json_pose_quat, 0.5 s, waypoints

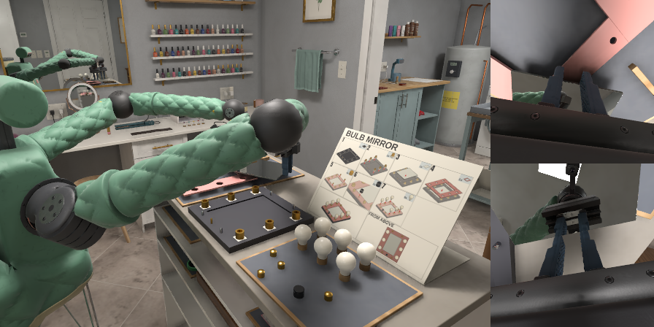R 801 -441 66, 0 -2 -100, 100 9 0, 23. L 781 -203 66, 0 3 -100, 100 9 1, 24. Base. Camera -282 -1038 552, 76 55 -35, 59 -81 -2
{"right": {"position": [0.801, -0.441, 0.066], "rotation": [0.007, 0.675, 0.738, -0.007], "gripper": 0.023}, "left": {"position": [0.781, -0.203, 0.066], "rotation": [0.008, -0.674, -0.739, -0.011], "gripper": 0.024}, "base": [0.000, 0.000, 0.000]}

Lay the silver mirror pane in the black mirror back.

{"right": {"position": [0.762, -0.463, 0.067], "rotation": [-0.002, 0.566, 0.825, -0.001]}, "left": {"position": [0.680, -0.252, 0.067], "rotation": [-0.001, -0.564, -0.825, -0.002]}, "base": [0.000, 0.000, -0.001]}
